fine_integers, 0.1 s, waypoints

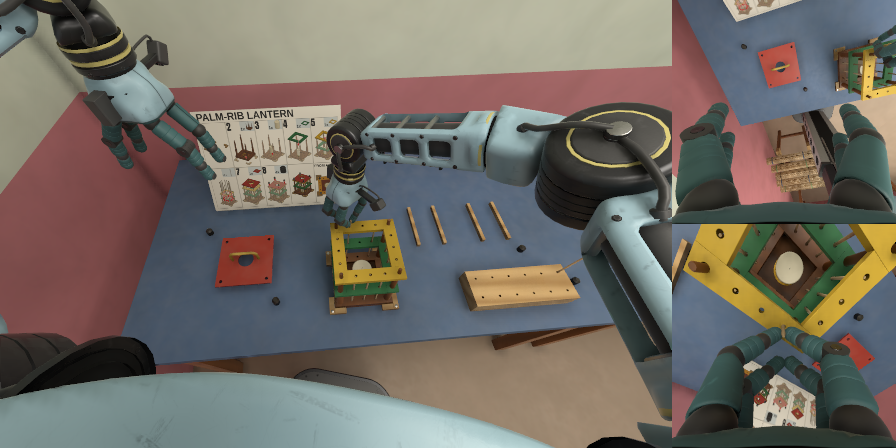R 478 58 208, -4 4 -100, -82 57 5, 1, tips 19 -9 131, 19 8 132, -19 7 131, -19 -7 131. L 382 311 434, 0 0 -100, 0 -100 0, 112, tips 19 66 131, 19 -66 131, -19 -66 131, -19 66 131. Base. Camera 124 15 719, 54 9 -84, 17 -98 0
47848,5756,20826,14407,-27729,-763,64,1869,-892,13128,1857,792,13197,-1857,748,13071,-1857,-674,13090,38225,31142,43412,31404,2,-35,11170,1856,6610,13104,1857,-6608,13104,-1857,-6608,13104,-1857,6614,13101,0,0,0

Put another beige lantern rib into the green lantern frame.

47802,5771,20063,14425,-27774,-637,0,1869,-992,13128,1857,892,13197,-1857,848,13071,-1857,-774,13090,38177,31074,43442,31413,4,-18,11170,1856,6610,13104,1857,-6608,13104,-1857,-6608,13104,-1857,6614,13101,-34,48,0
